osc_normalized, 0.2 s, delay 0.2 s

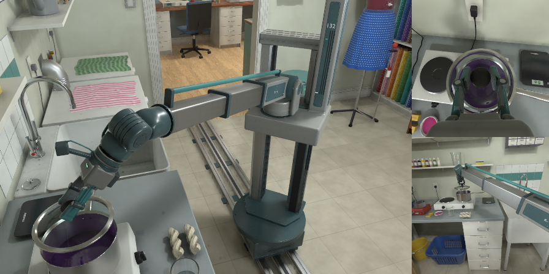R 1125 -155 278, 58 -43 -69, -59 -80 1, 39. Base. Camera 1448 385 780, -75 -42 -51, -48 88 -2

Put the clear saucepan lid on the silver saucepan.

[-0.011, -0.012, -0.108, 0.000, 0.000, 0.000, 0.42, 0.000, 0.000, 0.000]
